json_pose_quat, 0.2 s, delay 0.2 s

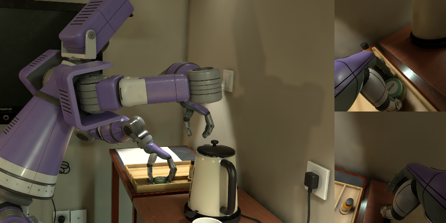R 463 -184 222, 0 0 -100, 80 -60 0, 36, tips 15 21 124, 21 72 125, 4 73 125, -12 73 122. L 380 -85 34, -13 -25 -96, -84 54 -3, 52, tips 15 -12 125, 21 -79 126, 4 -78 125, -12 -73 122. Base. Camera -378 -1184 531, 57 80 -18, 82 -57 4
{"right": {"position": [0.463, -0.184, 0.222], "rotation": [0.000, 0.893, 0.450, 0.002], "gripper": 0.036, "thumb": [0.015, 0.021, 0.124], "index": [0.021, 0.072, 0.125], "middle": [0.004, 0.073, 0.125], "ring": [-0.012, 0.073, 0.122]}, "left": {"position": [0.380, -0.085, 0.034], "rotation": [0.117, 0.470, -0.871, 0.081], "gripper": 0.052, "thumb": [0.015, -0.012, 0.125], "index": [0.021, -0.079, 0.126], "middle": [0.004, -0.078, 0.125], "ring": [-0.012, -0.073, 0.122]}, "base": [0.000, 0.000, 0.000]}

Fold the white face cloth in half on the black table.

{"right": {"index": [0.021, 0.073, 0.125]}, "left": {"position": [0.380, -0.085, 0.038], "gripper": 0.056, "thumb": [0.015, -0.011, 0.124], "index": [0.021, -0.081, 0.126], "middle": [0.004, -0.082, 0.125], "ring": [-0.012, -0.083, 0.122]}}
